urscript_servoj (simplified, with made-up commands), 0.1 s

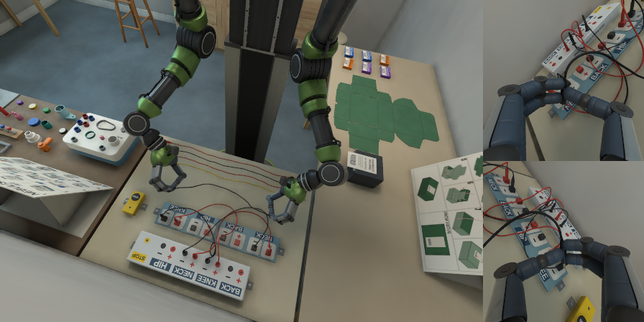R joints 16 -19 94 48 -81 -29, 437 -134 139, 77 52 -37, 63 -49 60, 0, tips 0 -9 126, 12 8 130, -12 9 130. L joints 28 -19 92 48 -86 -29, 420 192 118, 80 -42 -42, -59 -61 -52, 0, tips 0 9 126, 12 -8 130, -12 -9 130. Torso joints 813. Base. Camera 664 124 810, -52 -10 -85, -28 96 6
right: servoj([0.2742, -0.3253, 1.6417, 0.8455, -1.4146, -0.5105])
right: rq_move(255)
right: set_thumb([0.000, -0.009, 0.126])
right: set_index([0.012, 0.008, 0.130])
right: set_middle([-0.012, 0.009, 0.130])
left: servoj([0.4928, -0.3308, 1.5973, 0.8390, -1.4993, -0.5134])
left: rq_move(255)
left: set_thumb([0.000, 0.009, 0.126])
left: set_index([0.012, -0.008, 0.130])
left: set_middle([-0.012, -0.009, 0.130])
set_torso([0.813])
set_base([0.000, 0.000, 0.0000])

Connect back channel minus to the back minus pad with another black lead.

right: servoj([0.1772, -0.3186, 1.5737, 1.0653, -1.2954, -0.5492])
right: set_thumb([0.000, 0.008, 0.115])
right: set_index([0.012, -0.008, 0.119])
right: set_middle([-0.012, -0.008, 0.119])
left: servoj([0.4482, -0.3227, 1.5093, 1.0599, -1.3939, -0.5811])
left: set_thumb([0.000, -0.008, 0.114])
left: set_index([0.012, 0.008, 0.119])
left: set_middle([-0.012, 0.008, 0.120])
set_base([0.000, 0.000, 0.0001])
